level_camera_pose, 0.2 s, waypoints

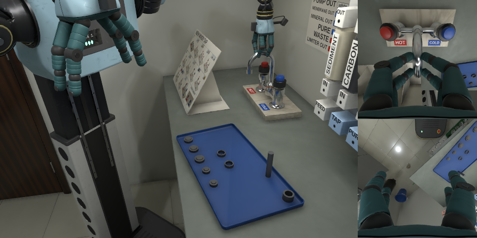R -131 142 409, 0 100 0, 61 0 79, 112, tips 19 -66 131, 19 66 131, -19 66 131, -19 -66 131. L 309 351 1073, 1 100 0, 9 0 -100, 12, tips 18 14 130, 19 -14 130, -19 -13 130, -19 15 130. Base. Camera 586, -4 51 86, 100 7 0
R467535352500600500561500579112t500500500i500500500m500500500r500500500 L577588518501600500509500400012t500500500i500500500m500500500r500500500 B500500500

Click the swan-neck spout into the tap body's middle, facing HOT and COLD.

R468535352500600500561500579112 L578588519500600500509500400000t500476488i500534478m500534478r500467480
